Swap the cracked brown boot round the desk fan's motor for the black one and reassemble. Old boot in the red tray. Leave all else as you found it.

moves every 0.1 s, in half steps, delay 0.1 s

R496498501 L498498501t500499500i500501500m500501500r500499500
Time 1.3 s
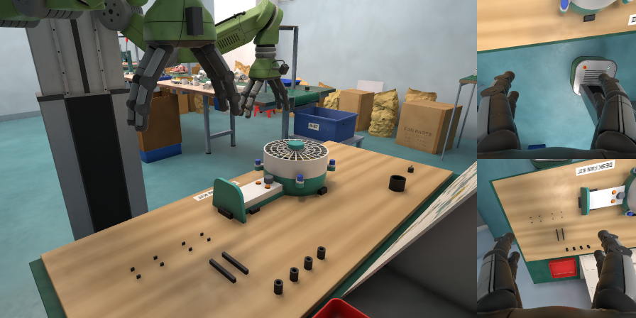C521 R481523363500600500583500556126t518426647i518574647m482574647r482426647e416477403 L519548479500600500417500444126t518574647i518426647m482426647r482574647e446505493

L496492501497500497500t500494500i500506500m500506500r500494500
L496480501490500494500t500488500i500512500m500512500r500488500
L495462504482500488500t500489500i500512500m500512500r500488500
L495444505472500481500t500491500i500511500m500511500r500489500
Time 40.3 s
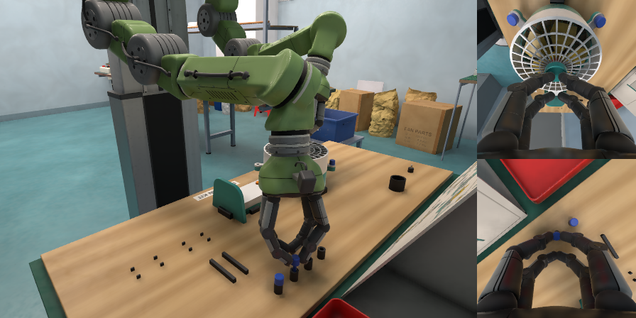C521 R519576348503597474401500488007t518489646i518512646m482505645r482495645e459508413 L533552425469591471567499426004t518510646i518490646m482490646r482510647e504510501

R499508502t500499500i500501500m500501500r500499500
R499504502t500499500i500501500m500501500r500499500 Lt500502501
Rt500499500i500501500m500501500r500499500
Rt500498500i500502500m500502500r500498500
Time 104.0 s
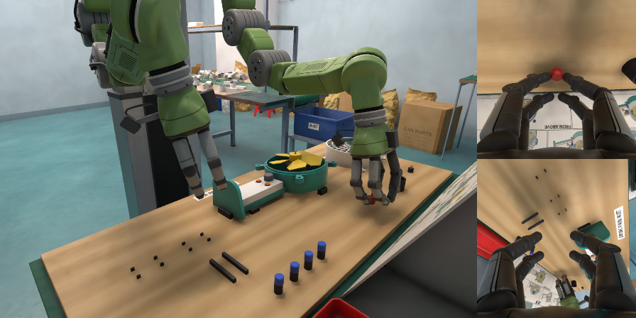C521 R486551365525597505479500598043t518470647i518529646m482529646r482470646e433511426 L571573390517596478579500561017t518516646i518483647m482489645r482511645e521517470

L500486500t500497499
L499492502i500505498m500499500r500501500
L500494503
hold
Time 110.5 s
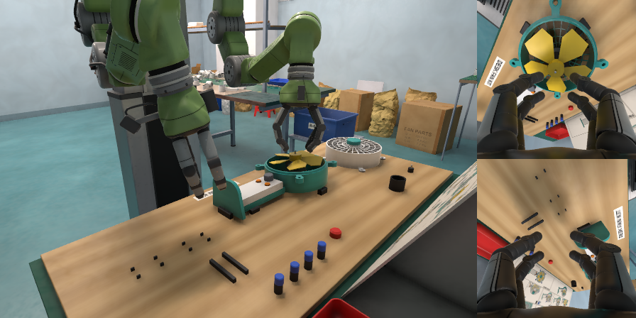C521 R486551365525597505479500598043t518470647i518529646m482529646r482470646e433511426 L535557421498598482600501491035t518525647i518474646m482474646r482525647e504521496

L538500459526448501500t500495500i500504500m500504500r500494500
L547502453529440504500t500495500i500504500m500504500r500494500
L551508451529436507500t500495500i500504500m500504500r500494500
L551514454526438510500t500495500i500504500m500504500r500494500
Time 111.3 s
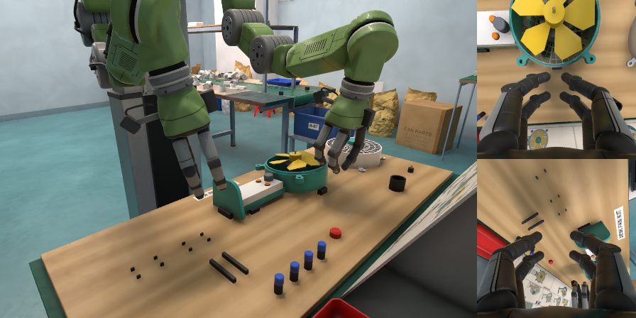C521 R486552365525597505479500598043t518470647i518529646m482529646r482470646e433511427 L553564405487598516577500564013t518513647i518484646m482484646r482512647e524508462

L500552503i500504500m500504500
L495542506i500504500m500504500
L493530508497500500500t500496499i500504499m500504499r500495498
L492516509t500499500i500501500m500501500r500499500
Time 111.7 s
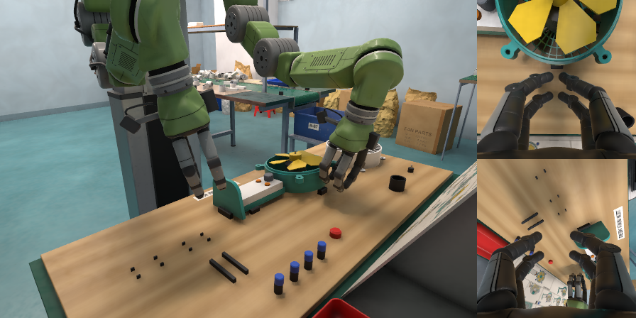C521 R486551365525597505479500598043t518470647i518529646m482529646r482470646e433511427 L554574405486598516574500567006t518510647i518488646m482488646r482510647e524511462

L494506510t500501500i500501500m500501500
L494500510r500502501
L493498508t500501500
L493498508r500501500
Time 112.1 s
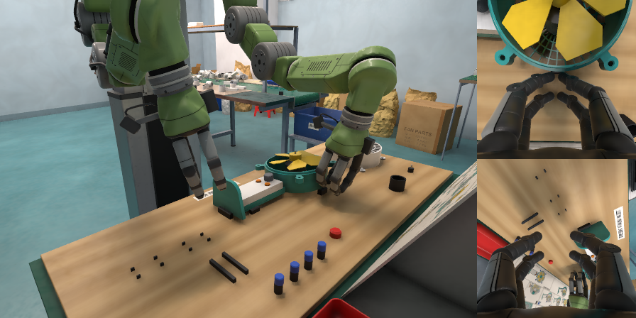C521 R486551365525597505479500598043t518470647i518529646m482529646r482470646e433511427 L552576406486598515574500567005t518510647i518490646m482490646r482509647e523513464

L495498506
hold
L498498506
L500498503
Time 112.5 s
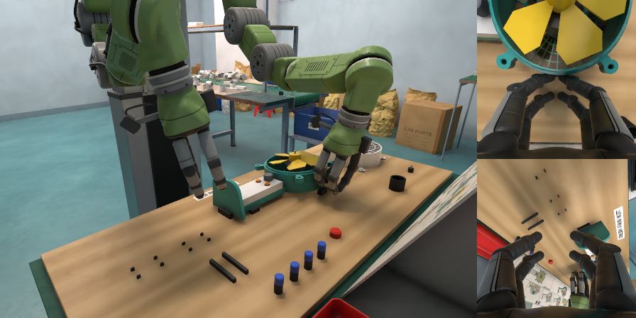C521 R486551365525597505479500598043t518470647i518529646m482529646r482470646e433511427 L552576407486598515574500567004t518510647i518490646m482490646r482510647e522513465

L505496497
L507486492
L508474491t500503500i500497500m500497500r500503500
L505458494t500509500i500491500m500491500r500509500
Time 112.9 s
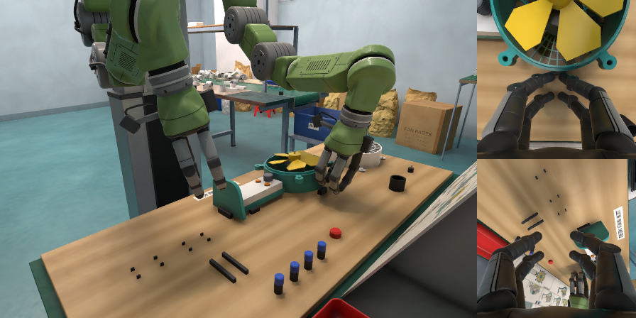C521 R486551365525597505479500598043t518470647i518529646m482529646r482470646e433511427 L553574406486598515574500567004t518510647i518490646m482490646r482510647e523511463

L500444500500502500500t500514500i500486500m500486500r500514500
L492444509495512496500t500514500i500485500m500485500r500515500
L483450517491522492500r500511500
L468460528484538488500
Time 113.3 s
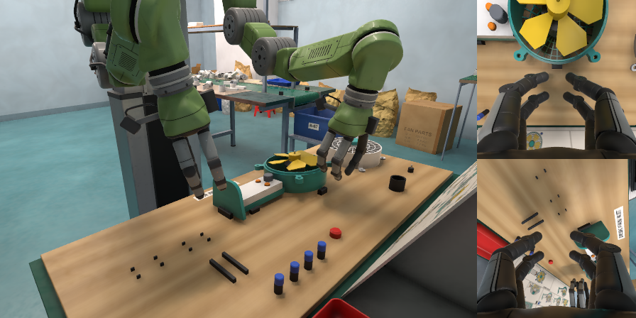C521 R486552365525597506479500598043t518470647i518529646m482529646r482470646e433511427 L552563406489599513578500562033t518525647i518476646m482476646r482524647e521510466

L458470535477552487500
L452482543474558488500
L449490549474562490500
L452498548476560494500
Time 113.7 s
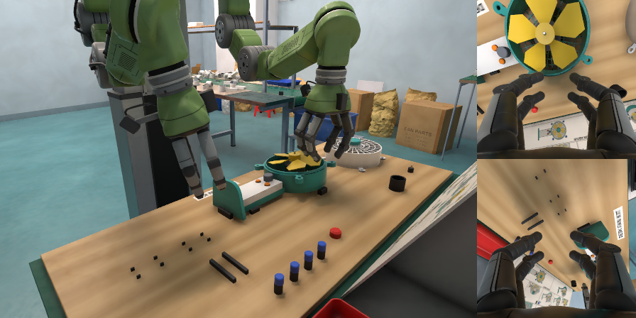C521 R486551365525597506479500598043t518470647i518529646m482529646r482470646e433511426 L543557413501600496596500528039t518528647i518472646m482472646r482528647e509518484

L458502545479554500500
L470502535486538501500
L479502521492524501500
L487502512494516500500
